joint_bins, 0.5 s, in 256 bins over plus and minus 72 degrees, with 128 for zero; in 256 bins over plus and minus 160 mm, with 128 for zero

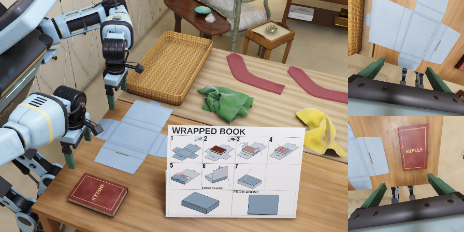R joints 144 36 -104 119 107 -80 79, 420 -126 156, 0 1 -100, 1 -100 -1, 110. L joints 134 42 -93 117 102 -91 75, 439 163 156, 0 1 -100, -1 -100 -1, 110. Torso joints 363. Base. Camera 853 -792 991, -15 73 -67, 97 24 4

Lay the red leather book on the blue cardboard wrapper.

128 128 128 128 128 128 128 255 128 128 128 128 128 128 128 255 128 151 182 120
